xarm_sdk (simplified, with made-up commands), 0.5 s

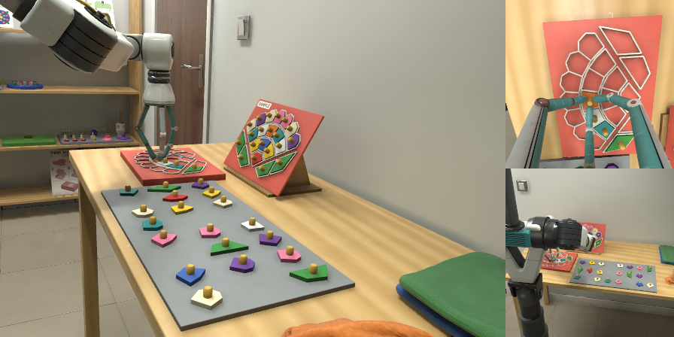R 584 61 816, 0 0 -100, 79 -61 0, 16, tips 0 -14 199, 13 7 199, -12 6 199. Base. Camera 193 -1096 1125, 50 82 -26, 86 -50 6
arm.set_servo_cartesian([584.1, 60.6, 815.9, 179.9, -0.1, 52.6])
arm.set_gripper_position(77)
arm.move_thumb(0.0, -14.4, 198.6)
arm.move_index(12.8, 7.2, 198.6)
arm.move_middle(-12.3, 6.4, 198.5)
base.move(0.0, 0.0, 0.0)

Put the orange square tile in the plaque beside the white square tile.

arm.set_servo_cartesian([578.1, 52.8, 839.6, 179.9, 0.4, 52.6])
arm.set_gripper_position(98)
arm.move_thumb(0.0, -16.3, 198.7)
arm.move_index(14.4, 8.4, 198.7)
arm.move_middle(-14.0, 7.8, 198.5)
base.move(0.1, 0.1, 0.0)
